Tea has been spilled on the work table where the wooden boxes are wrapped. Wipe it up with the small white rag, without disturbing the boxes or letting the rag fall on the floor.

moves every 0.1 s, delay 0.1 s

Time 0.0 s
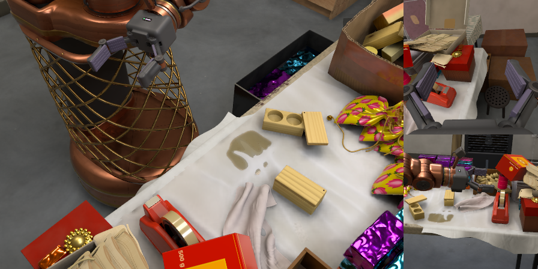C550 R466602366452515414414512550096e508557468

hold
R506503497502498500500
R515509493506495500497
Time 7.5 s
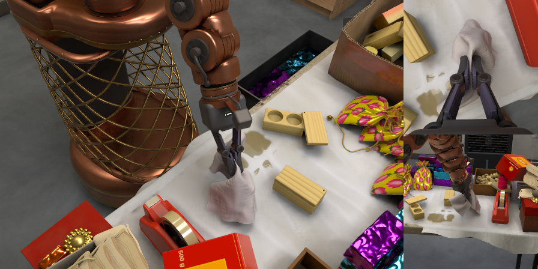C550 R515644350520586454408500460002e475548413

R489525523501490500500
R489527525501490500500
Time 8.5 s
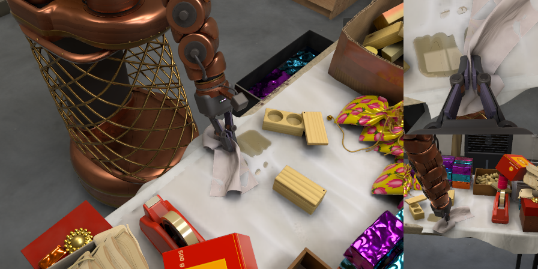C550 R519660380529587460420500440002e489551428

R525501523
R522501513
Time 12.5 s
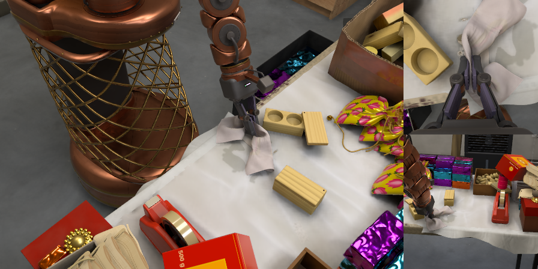C550 R528660390529587460420499441002e500552441

R482500501e481494489
R478500484e475497476
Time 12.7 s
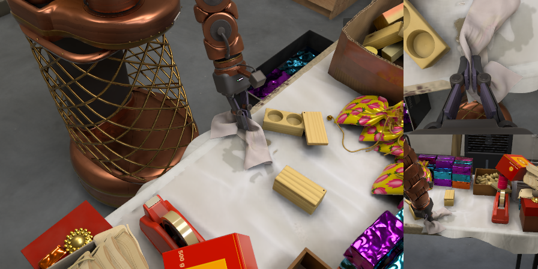C550 R524660391528588461419500441002e497550439

R475500472e472499470
R474500468
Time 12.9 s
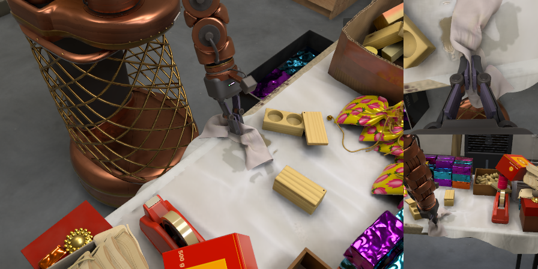C550 R518660385528588462420500440002e490550432

R476499467
R479498469499500500500
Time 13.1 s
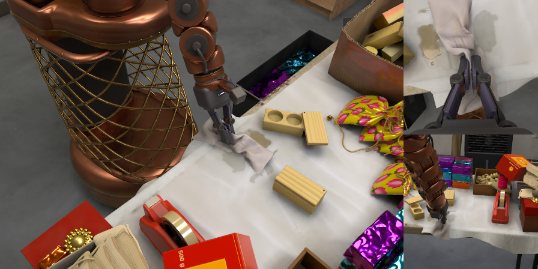C550 R514660380529588462420500440002e487550428

R488492473
R498485476
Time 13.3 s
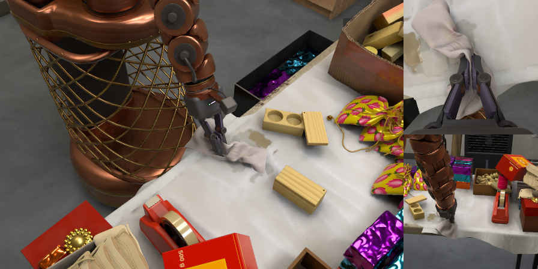C550 R510660373529588462420500440002e479550421

R503482477499500500500e474498486
R508479473499501500500e484499490
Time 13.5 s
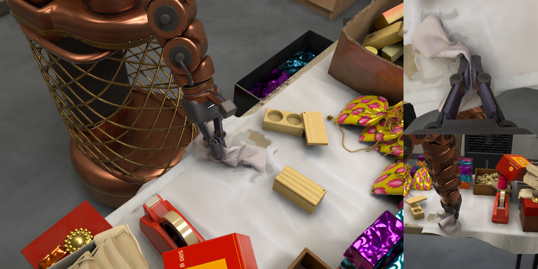C550 R511655367529588462420500440002e468550415

R511477469499504500500e495499492
R510483472499510500500
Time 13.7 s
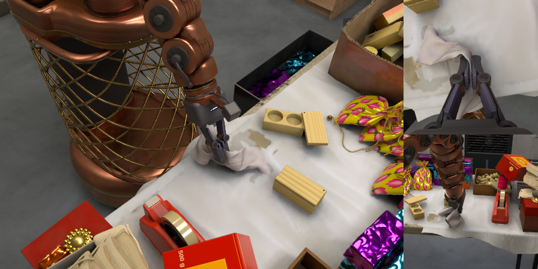C550 R513650360528588461418501442002e465550413

R509488475498516500500
R510492476498519500500
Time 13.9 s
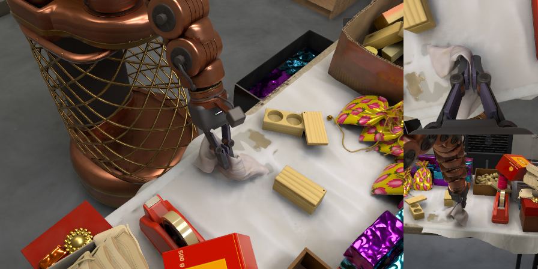C550 R514648354524587458412500452002e470550412

R509494477498519500500
R509494481498516499500
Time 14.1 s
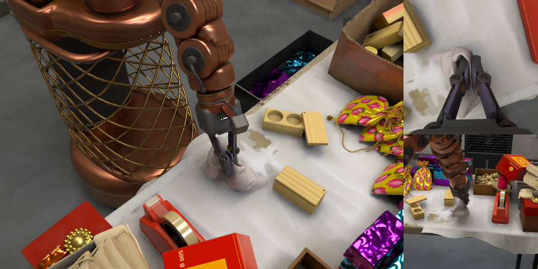C550 R516647349518587454407500464002e477550412

R508495485498512499500
R505498492499507500500
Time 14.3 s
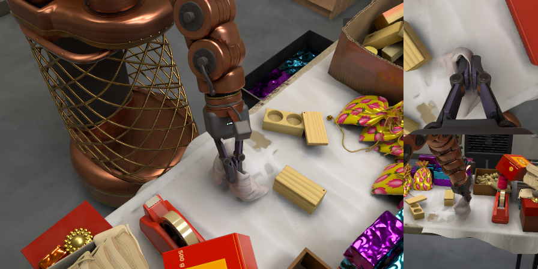C550 R517646346514587452404501473002e481551412

hold
R501499500
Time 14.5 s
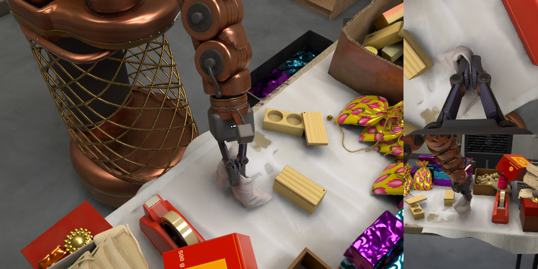C550 R518646345513587451403500475002e483551412

R501499500499500500500
hold
